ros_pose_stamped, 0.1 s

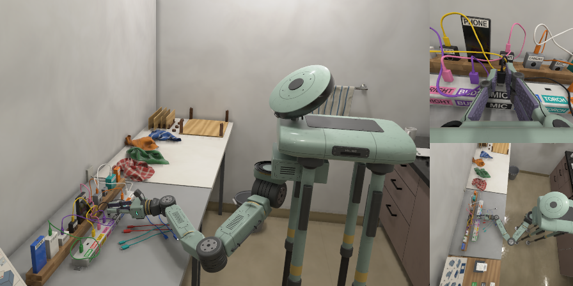R 874 -7 888, 99 0 -16, 1 -100 10, 16. Base. Camera 281 1556 1734, 10 -94 -31, -99 -12 4
pose: {position: {x: 0.8736, y: -0.0066, z: 0.8879}, orientation: {x: 0.761, y: 0.035, z: 0.647, w: 0.033}}
gripper: {position: 0.0159}
base: {forward: 0.0000, left: 0.0000, turn_left: 0.000}

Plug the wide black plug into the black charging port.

pose: {position: {x: 0.8736, y: -0.0066, z: 0.8780}, orientation: {x: 0.762, y: 0.036, z: 0.645, w: 0.034}}
gripper: {position: 0.0000}
